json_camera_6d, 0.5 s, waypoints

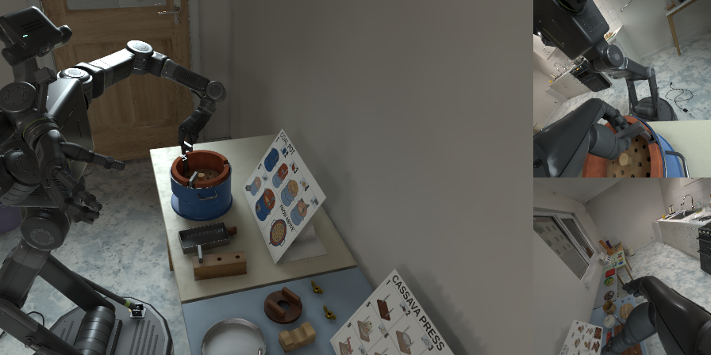R -275 14 819, 86 45 24, -10 61 -79, 96, tips 15 -12 123, 21 106 124, 4 106 125, -13 107 122, -28 104 102. L -289 -118 1747, -15 83 54, 65 -33 68, 7, tips 15 -35 124, 23 -57 126, 6 -58 125, -10 -42 56, -22 -42 51. Base. Camera 1194, 5 -80 -60
{"right": {"position": [-0.275, 0.014, 0.819], "rotation": [0.497, -0.655, -0.569, -0.097, 0.610, -0.787], "gripper": 0.096, "thumb": [0.015, -0.012, 0.123], "index": [0.021, 0.106, 0.124], "middle": [0.004, 0.106, 0.125], "ring": [-0.013, 0.107, 0.122], "little": [-0.028, 0.104, 0.102]}, "left": {"position": [-0.289, -0.118, 1.747], "rotation": [-0.741, -0.459, 0.490, 0.654, -0.328, 0.682], "gripper": 0.007, "thumb": [0.015, -0.035, 0.124], "index": [0.023, -0.057, 0.126], "middle": [0.006, -0.058, 0.125], "ring": [-0.010, -0.042, 0.056], "little": [-0.022, -0.042, 0.051]}, "base": [0.000, 0.000, 0.000]}

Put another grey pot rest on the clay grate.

{"right": {"position": [-0.275, 0.014, 0.819], "rotation": [0.498, -0.654, -0.570, -0.097, 0.611, -0.786], "gripper": 0.096, "thumb": [0.015, -0.012, 0.123], "index": [0.021, 0.106, 0.124], "middle": [0.004, 0.106, 0.125], "ring": [-0.013, 0.107, 0.122], "little": [-0.028, 0.104, 0.102]}, "left": {"position": [-0.289, -0.101, 1.760], "rotation": [-0.796, -0.429, 0.427, 0.580, -0.339, 0.741], "gripper": 0.000, "thumb": [0.017, -0.051, 0.119], "index": [0.022, -0.047, 0.122], "middle": [0.006, -0.053, 0.122], "ring": [-0.010, -0.043, 0.056], "little": [-0.021, -0.041, 0.051]}, "base": [0.000, 0.000, 0.000]}
